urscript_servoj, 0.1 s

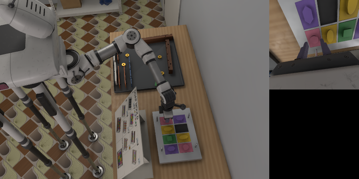R joints -19 103 112 101 81 66 -69, 693 -230 65, 0 0 -100, -14 -99 0, 40. Torso joints 683. Base. Camera 445 -861 1336, 7 56 -82, 97 -23 -7
servoj([-0.3362, 1.7915, 1.9602, 1.7625, 1.4144, 1.1499, -1.2089])
rq_move(161)
set_torso([0.683])
set_base([0.000, 0.000, 0.0000])

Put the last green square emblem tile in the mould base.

servoj([-0.3676, 1.8344, 1.9167, 1.7829, 1.3705, 1.1829, -1.1844])
